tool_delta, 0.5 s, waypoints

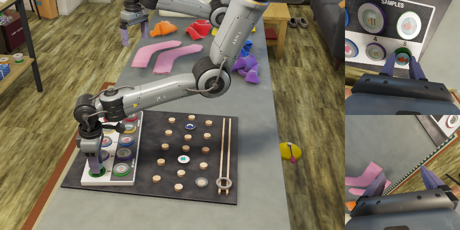R -157 622 1484, 0 100 0, -69 0 -73, 94. L -245 808 928, 1 100 0, -3 0 -100, 38. Base. Camera 859, 0 56 83, 100 1 0

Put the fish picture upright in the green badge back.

R500500500 L499501508500499498499 B500500500
